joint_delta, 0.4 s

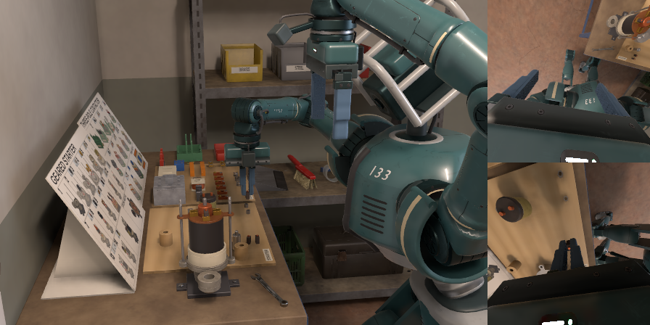R joints 129 83 -113 130 -76 100 -41, 315 -334 107, 0 -1 -100, -100 3 0, 8. L joints 170 37 -117 93 -27 114 -125, 263 187 417, 0 0 -100, 0 -100 0, 110. Torso joints 256. Base. Camera 502 987 625, -13 -94 -32, -99 14 -1

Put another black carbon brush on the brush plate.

R532313538417615482588497 L500501500502500498500500 T501 B500500500
